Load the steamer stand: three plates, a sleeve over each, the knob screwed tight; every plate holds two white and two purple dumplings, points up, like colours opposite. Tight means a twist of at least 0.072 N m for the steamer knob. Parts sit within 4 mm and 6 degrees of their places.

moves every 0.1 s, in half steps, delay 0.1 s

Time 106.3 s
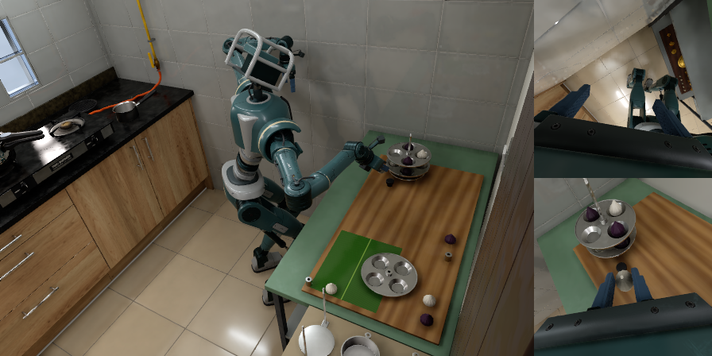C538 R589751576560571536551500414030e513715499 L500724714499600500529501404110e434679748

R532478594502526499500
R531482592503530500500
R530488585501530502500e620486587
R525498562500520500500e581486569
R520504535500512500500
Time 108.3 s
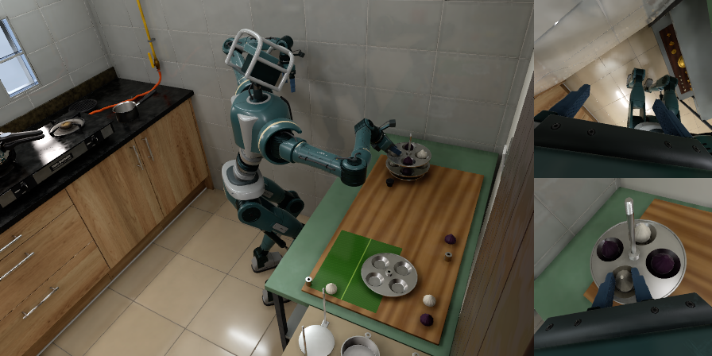C538 R610759606568571517524501403030e551717524 L500724714499600500529500404110e434679748

R500498500
hold
hold
hold
R495484496
R491468489
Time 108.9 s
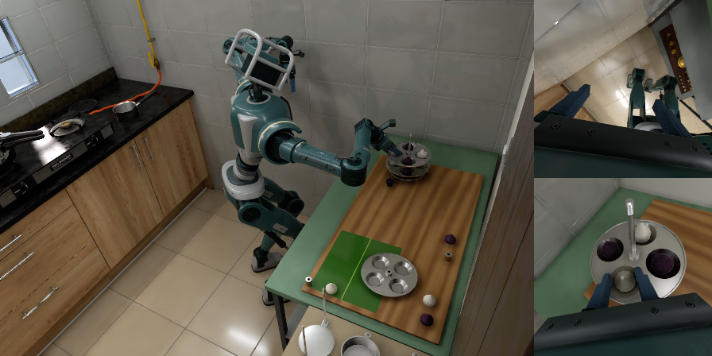C538 R610759606568571517524500403041e550717524 L500724714499600500529500404110e434679748

R490458470
R491460449500502500497
R499474423
R506490402501502502500
R510506394501502502497
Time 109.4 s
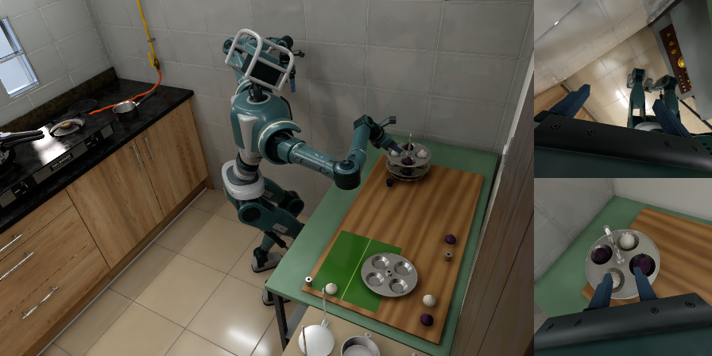C538 R608750591569571517523501403038e538715512 L500724714499600500529500404110e434679748

R511512393500502500500
R514516393497504500500
R516518392
R517518394500504500500
R517518394
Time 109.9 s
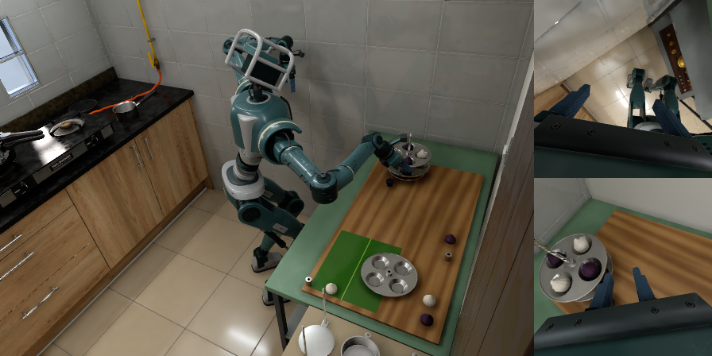C538 R612753562569571515520500402035e518715501 L500724714499600500529500404110e434679748

R517518394500504500500
R517518394e462502486
R518518395500504500500e470504490
R518518395500504500500e480502493
R518516395500504500500e486500495
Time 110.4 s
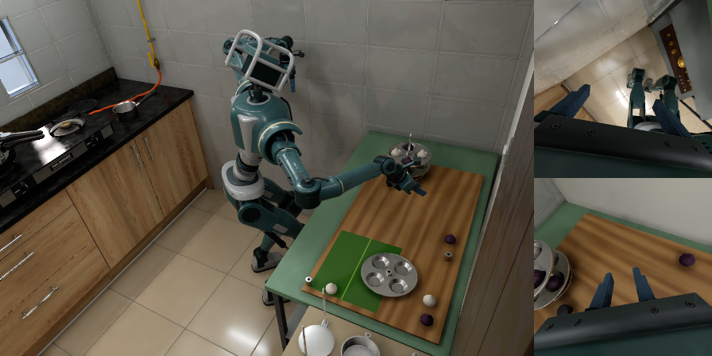C538 R616758535569571513517501402035e509715498 L500724714499600500529500404110e434680748

R518516395e495502496
R517516394499504498500e502502499
R518516393e507500502
R517516394498504501500e516502505
R516516397498504501500
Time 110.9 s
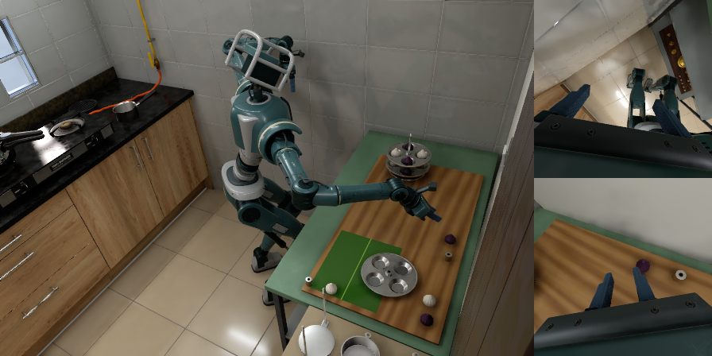C538 R622763502570571511514501401035e509716498 L500724714499600500529500404110e434680748

R516522399
R514526406500502500500
R510528434
R508524464499502498500
R503514485
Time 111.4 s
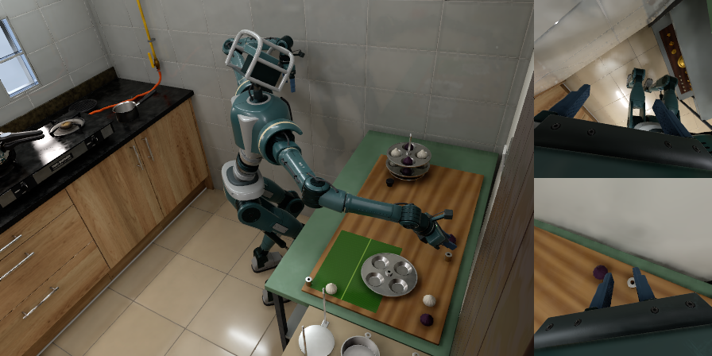C538 R625769480570571510512502401035e517717500 L500724714499600500529500404110e434680748

hold
R499500498
hold
R500502500
R500512500
R500524500
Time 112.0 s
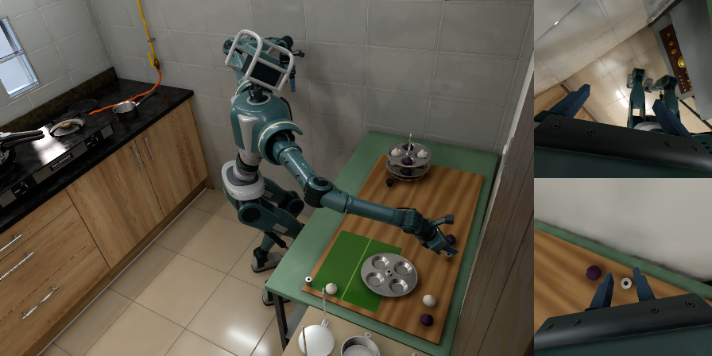C538 R626771478570570509511501401035e519717501 L500724714499600500529500404110e434680748

R500538500
R500546500
R500540500
R500526500
hold
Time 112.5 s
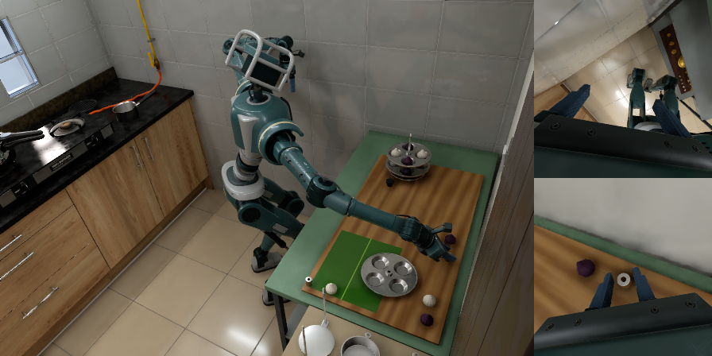C538 R626781478571570509511501401035e521719502 L500724714499600500529501404110e434680748

R500504500
R500500500
R500500500498500501495
hold
R501500502500500500495
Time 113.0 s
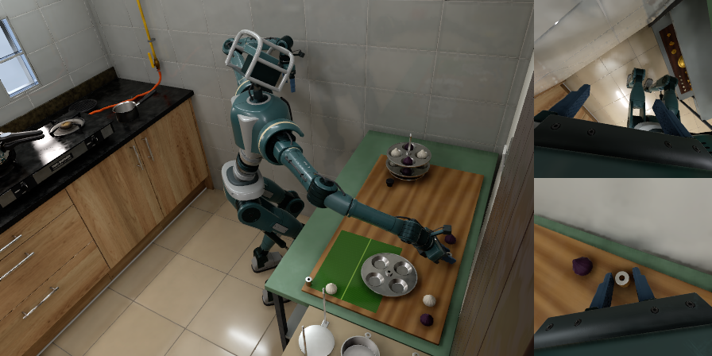C538 R626782478570571508511500401030e522719502 L500724714499600500529501404110e434680748

hold
R498500501500500500495
hold
R500500500500500500495
hold
